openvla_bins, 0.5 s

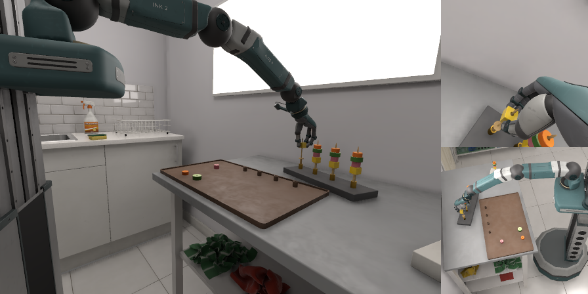R 348 -14 879, -7 95 29, 95 -3 32, 20, tips 15 29 125, 24 64 126, 6 65 125. Base. Camera 257, 2 -99 -16

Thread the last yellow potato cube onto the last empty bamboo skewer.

128 158 133 128 128 128 49 128 123 129 129 130 129 128 131 129 128 128 128
